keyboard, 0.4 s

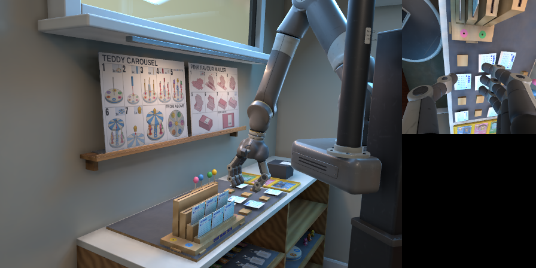R 180 360 1224, -14 99 9, -82 -16 55, 50, tips 0 -38 176, 30 36 178, 0 35 178, -30 35 178. Base. Camera 478, 0 14 99, 100 -3 0

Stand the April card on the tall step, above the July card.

> d34 f40 w47
